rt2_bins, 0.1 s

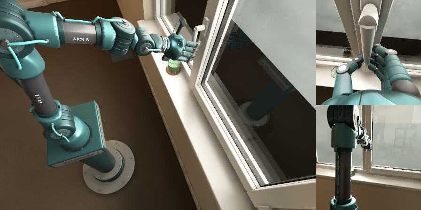R 672 52 347, 90 6 -43, 10 -99 6, 7, tips 0 -18 145, 35 0 144, 12 5 145, -12 10 145, -35 6 145. Camera 352 -447 851, 15 48 -86, 95 -32 -1

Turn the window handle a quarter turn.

0 128 123 130 113 128 129 255 128 130 127 128 128 128 128 126 127 128 126 128 128 126 127
